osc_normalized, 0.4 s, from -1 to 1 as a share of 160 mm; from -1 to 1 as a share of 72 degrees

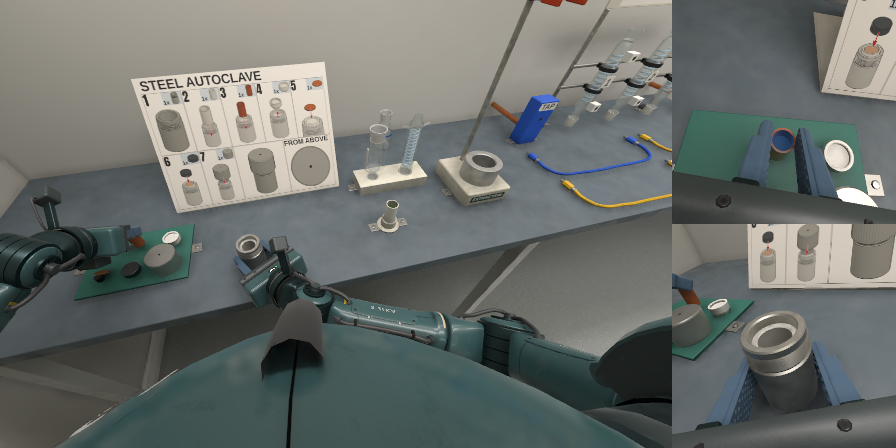R 436 130 30, 76 57 -30, 60 -80 0, 49. L 499 383 63, 76 2 -65, 1 -100 -2, 22. Base. Head -7 49. Camera 107 -9 492, 65 -7 -76, -11 -99 0

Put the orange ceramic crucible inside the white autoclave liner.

[0.000, 0.000, 0.000, 0.000, 0.000, 0.000, 0.28, -0.068, -0.271, 0.295, -0.003, 0.001, -0.136, 0.75, 0.000, 0.000, 0.000, 0.000, 0.000]
